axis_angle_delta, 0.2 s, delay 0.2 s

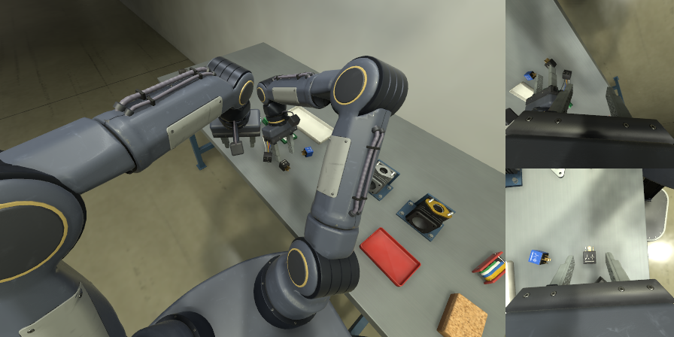R 415 -350 75, -41 -9 -91, -20 98 0, 54. L 409 -179 218, 25 -15 -96, 44 90 -3, 58. Camera 39 -35 628, 54 -27 -80, -45 -89 0

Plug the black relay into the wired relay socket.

right position: 0.0 -0.1 -2.3; rotation: 0.06 0.04 -1.00 1.4; gripper: 5.5
left position: 0.0 0.0 0.0
